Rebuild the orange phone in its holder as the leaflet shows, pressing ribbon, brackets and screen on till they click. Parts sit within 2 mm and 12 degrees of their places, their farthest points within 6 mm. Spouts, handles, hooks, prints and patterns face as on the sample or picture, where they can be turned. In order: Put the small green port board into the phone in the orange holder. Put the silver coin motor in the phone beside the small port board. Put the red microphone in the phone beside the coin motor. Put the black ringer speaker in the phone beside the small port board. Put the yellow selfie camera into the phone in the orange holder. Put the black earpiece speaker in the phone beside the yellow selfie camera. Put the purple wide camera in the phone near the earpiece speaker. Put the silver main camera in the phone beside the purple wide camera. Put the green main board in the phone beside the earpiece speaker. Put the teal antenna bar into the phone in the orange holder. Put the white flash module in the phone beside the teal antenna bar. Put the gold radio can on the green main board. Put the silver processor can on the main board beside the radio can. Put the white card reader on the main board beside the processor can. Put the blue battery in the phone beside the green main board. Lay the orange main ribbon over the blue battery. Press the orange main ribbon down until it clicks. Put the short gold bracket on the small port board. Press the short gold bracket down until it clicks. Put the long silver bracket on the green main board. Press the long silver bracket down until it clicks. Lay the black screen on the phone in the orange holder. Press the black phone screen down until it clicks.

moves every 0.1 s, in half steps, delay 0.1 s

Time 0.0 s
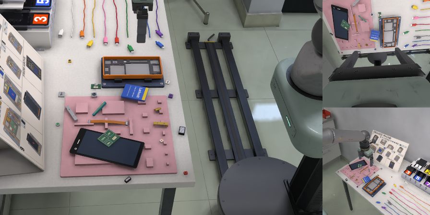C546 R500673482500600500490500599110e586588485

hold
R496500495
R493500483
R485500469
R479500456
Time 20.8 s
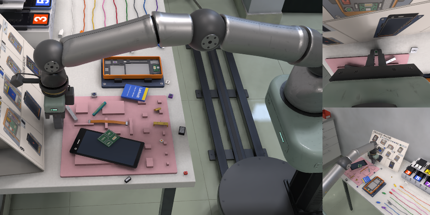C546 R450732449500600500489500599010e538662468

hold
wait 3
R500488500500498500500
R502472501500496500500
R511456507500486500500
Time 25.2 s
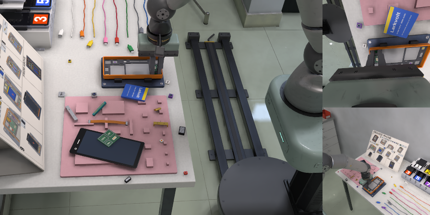C546 R513726498500600500400500490009e581608502

hold
hold
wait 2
R500494500
R500486500
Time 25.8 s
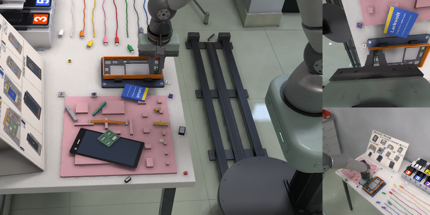C546 R513726498499600500400499490013e582608502

R500486500
R500490500499500498517
R502492499
R506494500
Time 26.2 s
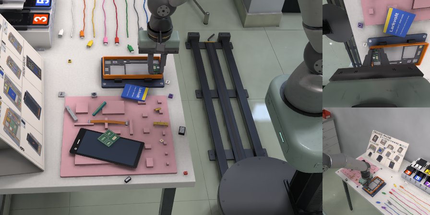C546 R513724498500600500400500490030e583607502

R509500502
R509506502
R504514501
R502516499
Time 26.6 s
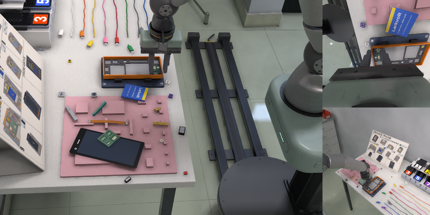C546 R515724498500600500400500490030e584607502

R506512500
R513506500
R513502502
R511502501
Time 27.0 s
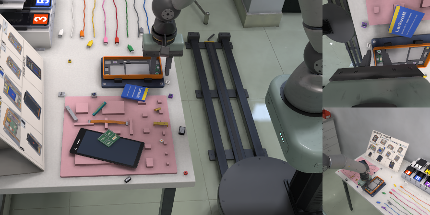C546 R517726499500600500400500490030e583607502

R506502500
hold
R496500499
R491498498
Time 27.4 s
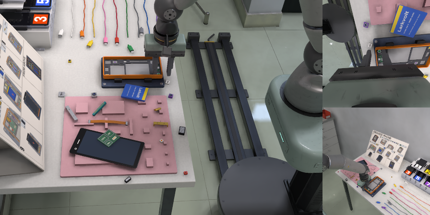C546 R518727499500600500400500490030e584606502

R494498500
R498498501
hold
hold
R499486498501502502500
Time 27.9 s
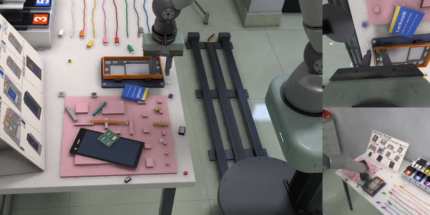C546 R517726499500600500400500490030e584607502

R502474491501504502500
R507472469500512500500
R511476445499524498483
R514486429500532500500
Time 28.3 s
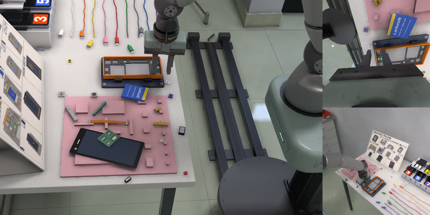C546 R518721494500600500400500498030e587605500

R517496422500536500500
R518500420500538500500
R518500420500538500500
R518500422500536500500
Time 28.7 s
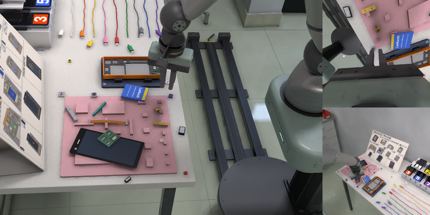C546 R521720476500600500403499525013e589603492

R516500420500536500500
R516500420498538501500
R516500420498538499500
R516500420499538498500
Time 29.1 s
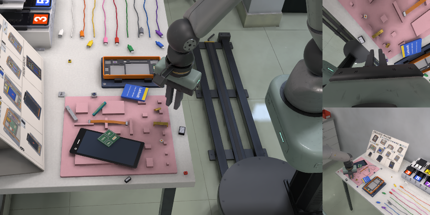C546 R525720459500600500415499552013e590603485

R518500420500538500500
R518500420500536500500
R516500420498536501500
R517500422498538501500
